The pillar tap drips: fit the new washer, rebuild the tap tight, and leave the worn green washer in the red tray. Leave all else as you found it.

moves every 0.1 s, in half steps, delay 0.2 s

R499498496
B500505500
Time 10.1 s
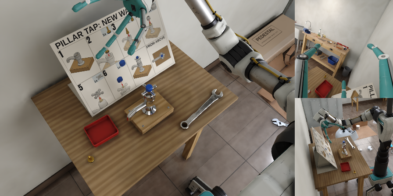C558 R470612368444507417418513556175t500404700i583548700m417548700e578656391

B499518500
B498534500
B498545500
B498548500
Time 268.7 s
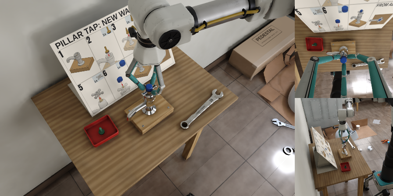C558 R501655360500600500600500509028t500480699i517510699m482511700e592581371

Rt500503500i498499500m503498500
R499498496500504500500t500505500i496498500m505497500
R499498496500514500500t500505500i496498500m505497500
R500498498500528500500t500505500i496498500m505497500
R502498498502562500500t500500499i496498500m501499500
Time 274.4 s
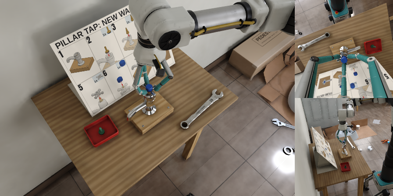C558 R501655360500600500400500501028t500479700i518510699m482511700e592590369

R500498498500356500500e505478505
R499496496500356500500
R499498496500356500500
R499498496500356500500
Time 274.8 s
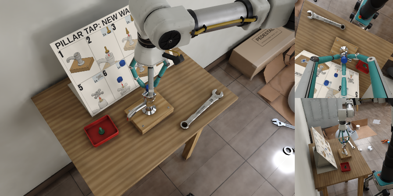C558 R501655360500600500429500430028t500480700i518510699m482511700e592587370

R500498498500356500500
R500498498500356500500
R499498496500356500500
R499498496500358500500e505484503
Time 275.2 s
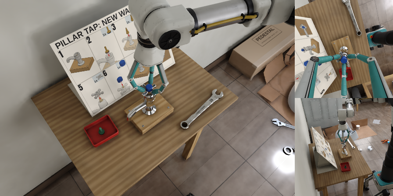C558 R501656360500600500500500400028t500480700i518510699m482511700e592586370

R499496496500358500500
R499496496500356502500
R499498496500356502500
R500498498500364502500
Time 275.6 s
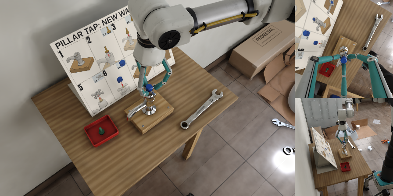C558 R501655360501600500571499429028t500480700i518510699m482511700e591583370

R500498498500400500500
R500498498500442500500
hold
hold
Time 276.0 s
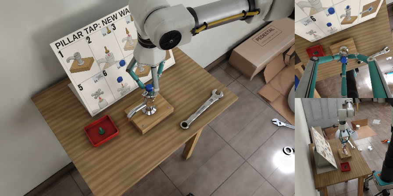C558 R501656360500600500599500489028t500480700i518510699m482511700e592582370

hold
hold
R499498496502502500500t500503500i498499500m503498500
R499498496502506500500t500505500i496498500m505497500
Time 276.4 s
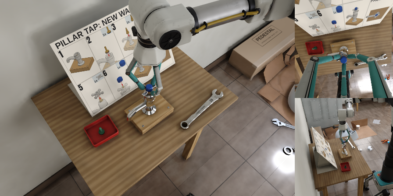C558 R501656360500600500600500495028t500480700i518510699m482511700e592582370

R499498496500514500500t500505500i496498500m505497500
R500498498500528500500t500505500i496498500m505497500
R502498498500562500500t500500499i496497500m501499499e502502500
R502498498500598500500t500504499i496498499m505496498
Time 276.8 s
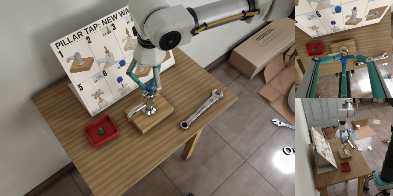C558 R501656360500600500599500489020t500484700i514508700m486509700e592583370

R500498498500624500500t500510497i490495496m512492495
R500498498500636500500t500516495i484492493m518488492
R500498498500642500500t500516494i482491492m520487491e500510498
R499498496500644500500m520486491
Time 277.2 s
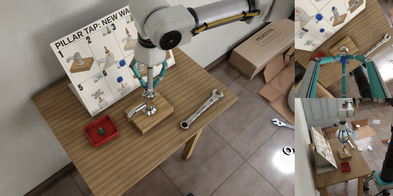C558 R501656360500600500576500436016t500485699i512507699m487509700e592584370

R499496496500644500500
R499496496500644500500m519486492
R500496498500644498500
R500496498500646498500e500512498
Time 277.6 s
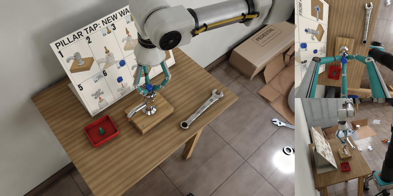C558 R501656360500600500508500400016t500486699i512507699m488509700e592586370

R500498498500646498500
R500496498502646500500i481491492m518485491
R500496498502644500500
R500498498500644500500e504512497
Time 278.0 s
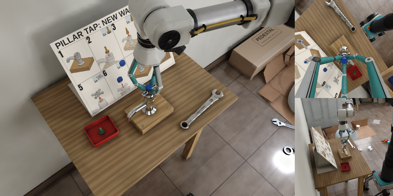C558 R501656360500600500434500425016t500486699i513507699m488509699e592588369

R500498498500644500500
R500496498500642500500
R500496498500622500500
R500496498500600500500
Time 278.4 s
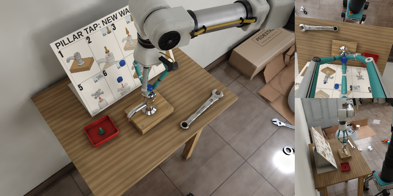C558 R501656360500600500400500493016t500486699i512507699m488508699e592590369

R500496498500582500500
R500496498502574500500
R502496498502570500500
R502496498500568500500i480492492m518485492
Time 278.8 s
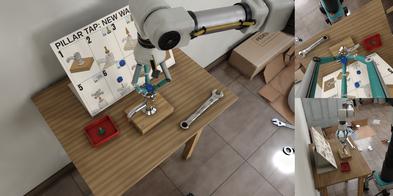C558 R501656360500600500410500543016t500486699i513507699m488508699e592593368

R502496498500568500500e504504499
R502496498500568500500
R502496498500568500500
R500496498500568500500
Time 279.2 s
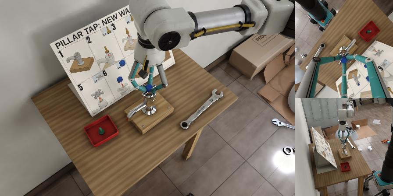C558 R501656360500600500432500574016t500486699i513507699m488508699e592594368

R500496498500568500500
R500496498500568500500t500514496i479494492m516483492
R500496498500570500500
R500496498500568500500t500514495i477496491m514482492
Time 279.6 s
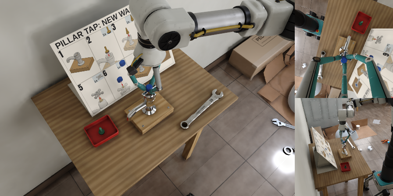C558 R501656360500600500464500593016t500486699i514505699m490509699e592596368

R499496496500556500500
R500498498500492500500t500515495i477498492m513481492
R502498498i478500493m513479492
hold
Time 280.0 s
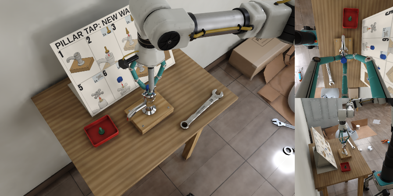C558 R500656360499600500490500600016t500485699i513504698m490510699e591597367

hold
hold
R504498497500518500500i479499493m514478492
R504498497500538500500
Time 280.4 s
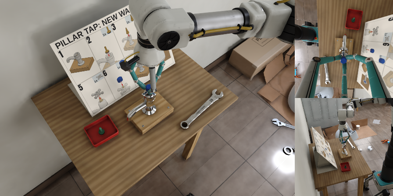C558 R500656360499600499479500598016t500485699i512506698m488509699e591597367

R504498497500554498500
R504498497500558498500
R501498496500544498500i484493494m512477492
Ri497488497m510478492
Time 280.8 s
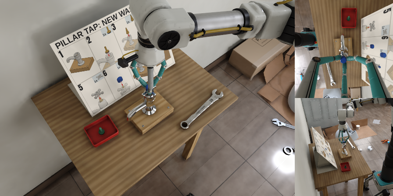C558 R501656360500600499502501600015t500484700i501513696m491508699e591598367

Rt500517494i506486500m514490493
Rt500515495i500485498m515507497
hold
hold
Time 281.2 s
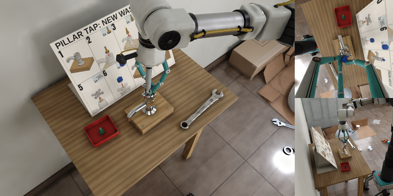C558 R502656360500600499513501599014t500486699i496512694m493490695e591599367

R496496499502496500500t500514495i498489498m512504497
R498494500502486500500t500509497i503491500m507507499
R498494500502450500500t500500499i513497503m497513502
R498494500502412500500t500494501i520500505m489517504e507478507
R498494498502384502500t500494501i521501505m489518505
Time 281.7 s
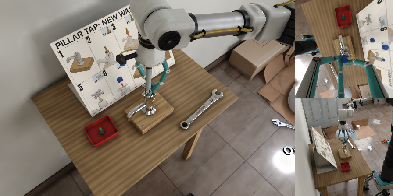C558 R501656359500600499510501600014t500486699i495513695m492491695e591598367

R495496495500370500500t500495501i522500505m492512503
R499498494500364500500t500498500i511497501m498504500
R501498496500364500500i502497500
R502498498500364500500i498498499m501499499
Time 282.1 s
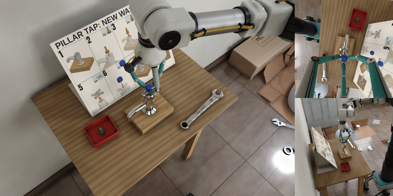C558 R501655360500600500451500587031t500479700i519513700m481511700e591595368

R500498498500364500500t500501500i497499499e507478507
R500498498500364500500
R499498496500364500500i499500500
R499498496500364500500
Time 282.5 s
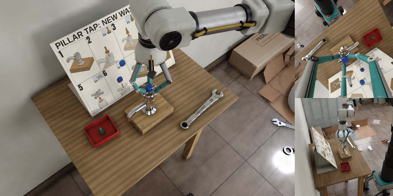C558 R501655360500600500405500531029t500479700i519510699m482510699e592592369

R500496498500370500500
R500498498500406500500
R500498498500446500500
hold
